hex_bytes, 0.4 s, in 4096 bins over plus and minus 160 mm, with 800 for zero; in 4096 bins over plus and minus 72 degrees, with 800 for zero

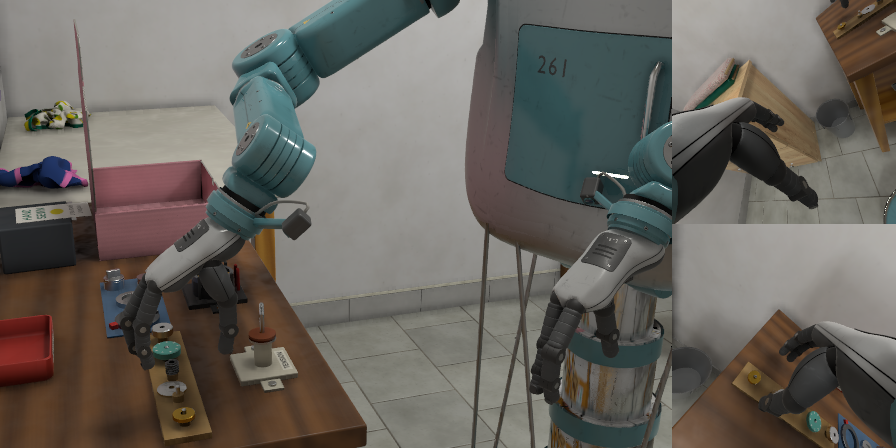R -156 416 796, 2 100 -5, -95 0 -30, 67, tips 15 8 124, 24 90 125, 6 90 125. L 241 406 742, 0 100 0, 75 0 66, 96, tips 15 12 123, 21 -106 124, 4 -106 125. Camera 1306, 0 33 94, 100 0 0

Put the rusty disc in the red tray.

5334D26738007D07FF8AD7FF8477FE7FE7957FD7FF7A2802800800800800800800000800800800800800800800800800
